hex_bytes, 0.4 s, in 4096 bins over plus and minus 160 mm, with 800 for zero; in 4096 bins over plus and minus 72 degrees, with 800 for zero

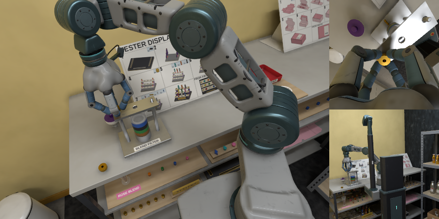R -192 365 404, 0 100 0, 36 0 -93, 22, tips 0 -20 157, 21 0 157, 0 21 158, -21 0 157. Base. Camera 553, -7 69 72, 99 11 0

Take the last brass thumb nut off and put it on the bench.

7FC80279C800800800F418007F28087FE7F38018008008007F97F37F6800800800
